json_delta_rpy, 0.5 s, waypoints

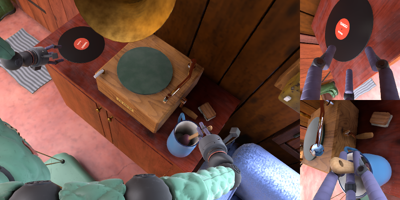R 664 -419 218, 55 61 -57, 58 -77 -27, 13. L 524 318 87, 77 11 -63, -19 -90 -39, 60. Camera 257 -434 1071, 37 24 -90, 68 -73 8

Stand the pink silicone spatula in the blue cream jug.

{"right": {"position": {"x": 3.4, "y": -4.1, "z": -15.0}, "rotation": {"roll": 1.0, "pitch": 1.2, "yaw": 0.0}, "grip": 0.01}, "left": {"position": {"x": -0.1, "y": 0.3, "z": -0.1}, "rotation": {"roll": 0.0, "pitch": -0.1, "yaw": 0.0}}}
